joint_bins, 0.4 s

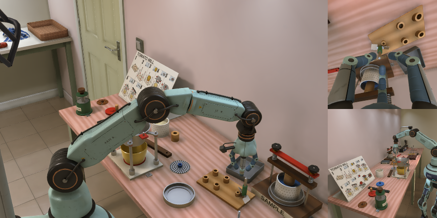R joints 87 49 58 8 72 -68, 33 -652 155, 1 -1 -100, 93 -37 1, 33, tips 0 -24 147, 21 12 147, -21 12 147. Torso joints 293. Base. Camera -1021 -224 1043, 87 -10 -49, -12 -99 0

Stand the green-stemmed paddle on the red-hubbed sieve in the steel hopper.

129 139 111 126 137 131 58 128 128 128 128 128 128 128 128 128 128 128 128 128
